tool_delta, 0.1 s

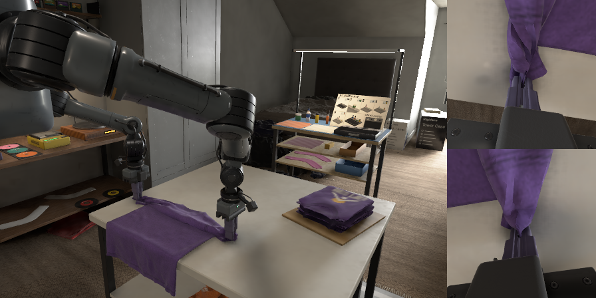R 31 554 891, 0 100 0, 60 0 80, 4. L -344 554 1170, 0 100 0, -59 0 -80, 3. Base. Camera 577, 0 29 96, 100 -1 0

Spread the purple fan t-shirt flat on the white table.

R500500500500500500496 L500500501500500500497 B505500500
